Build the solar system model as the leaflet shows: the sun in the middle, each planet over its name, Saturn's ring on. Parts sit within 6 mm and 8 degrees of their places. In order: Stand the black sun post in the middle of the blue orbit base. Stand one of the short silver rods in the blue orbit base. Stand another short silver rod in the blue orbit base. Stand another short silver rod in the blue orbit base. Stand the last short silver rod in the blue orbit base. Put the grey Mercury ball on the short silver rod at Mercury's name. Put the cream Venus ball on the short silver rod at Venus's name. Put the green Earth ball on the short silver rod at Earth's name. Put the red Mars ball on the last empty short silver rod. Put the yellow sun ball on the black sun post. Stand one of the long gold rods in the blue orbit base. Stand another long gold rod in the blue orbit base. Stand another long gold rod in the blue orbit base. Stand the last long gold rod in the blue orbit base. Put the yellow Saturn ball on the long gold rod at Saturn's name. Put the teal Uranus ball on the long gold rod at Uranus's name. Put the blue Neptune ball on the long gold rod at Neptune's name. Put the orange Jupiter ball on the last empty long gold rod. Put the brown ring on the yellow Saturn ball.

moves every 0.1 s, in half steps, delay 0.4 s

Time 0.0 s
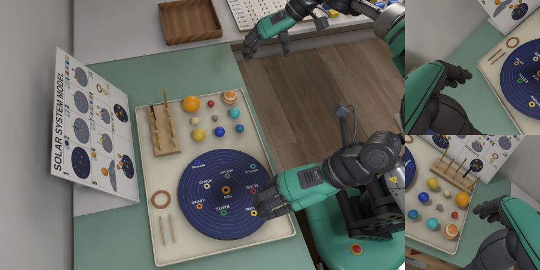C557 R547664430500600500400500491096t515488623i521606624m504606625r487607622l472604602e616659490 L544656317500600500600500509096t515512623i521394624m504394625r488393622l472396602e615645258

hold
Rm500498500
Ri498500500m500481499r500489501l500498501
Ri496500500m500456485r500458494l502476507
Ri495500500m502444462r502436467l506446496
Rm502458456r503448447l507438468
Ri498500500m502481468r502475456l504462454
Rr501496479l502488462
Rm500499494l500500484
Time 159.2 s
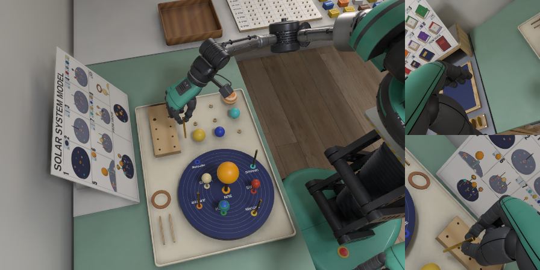C557 R487689389498600499410498457000t515538625i516554626m506544568r490541561l478540555e566672456 L576645281500600500594500533096t515512623i521394624m504394625r488393622l472396602e657640242

hold
hold
hold
R501508502499500503500
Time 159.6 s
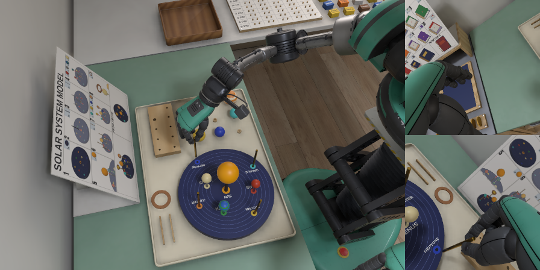C557 R494690374498600499411498454000t515538625i516554626m506544568r490541561l478540555e564675449 L576645280500600500594500533096t515512623i521394624m504394625r488393622l472396602e657640242

R501518502
R501520502
R499512503
R500506500
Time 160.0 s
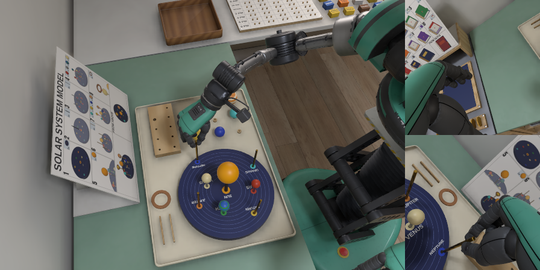C557 R495691373499600498411498454000t515538625i516554626m506544568r490541561l478540555e564675448 L576645281500600500594500533096t515512623i521394624m504394625r488393622l472396602e657640242

hold
hold
hold
R500504500
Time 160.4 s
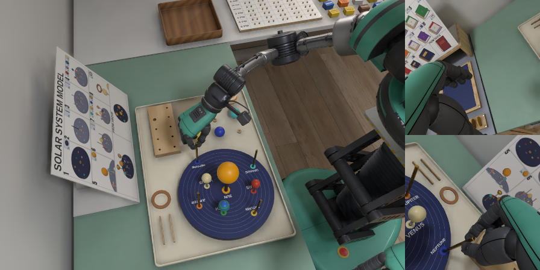C557 R495694373498600498411497454000t515538625i516554626m506544568r490541561l478540555e565676449 L576645281500600500594500533096t515512623i521394624m504394625r488393622l472396602e657640242

R500510500
R501514502
R501512502t501505499i501495499
Rt500502500i500498500
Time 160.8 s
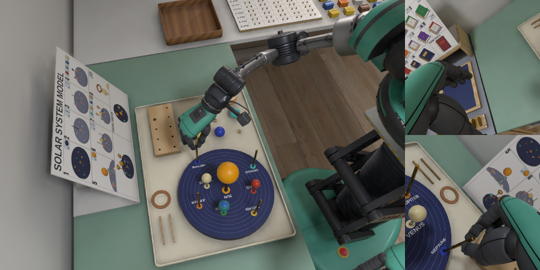C557 R495695373498600498411497454000t515538625i516554626m506544568r490541561l478540555e565677449 L576645281500600500594500533096t515512623i521394624m504394625r488393622l472396602e657640242

R500502500t500499500i500501500
Rt500498500
Ri499503500
Rt500499499i499505500
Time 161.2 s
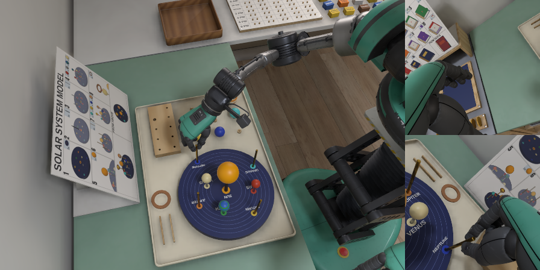C557 R495697373498600498411497454000t515538625i516555626m506544568r490541561l478540555e566677450 L576645281500600500594500533096t515512623i521394624m504394625r488393622l472396602e657640242

Rt500496499i498512500m500500501r500500501l500500501
Rt500495499i498512499m500500503r500500502l500500502
Rt500497499i499508498m500500504r500499503l500499504
Rt500500499i500501499m500500502r500499503l501499503
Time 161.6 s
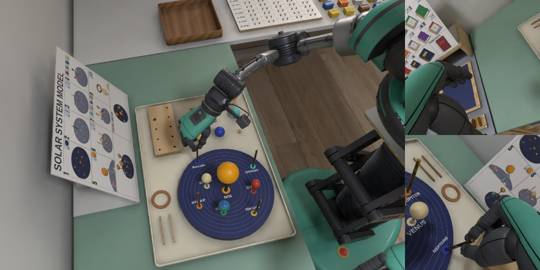C557 R495697373498600498411497454000t515534626i516553626m506544568r490541561l478540555e566677450 L576645281500600500594500533096t515512623i521394624m504394625r488393622l472396602e657640242

Rt500502500m500500502r500500502
Rm500500502r500500502l501500501
Rl500500501
Ri500499500
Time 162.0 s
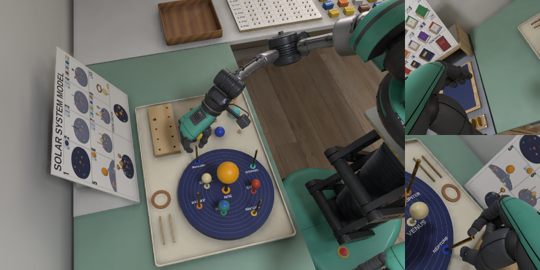C557 R495697373498600498411497454008t515531624i515564625m506544572r490540563l478539558e566677450 L576645281500600500594500533096t515512623i521394624m504394625r488393622l472396602e657640242

Rm500500501
Rr500500501
R500494500
R500486500
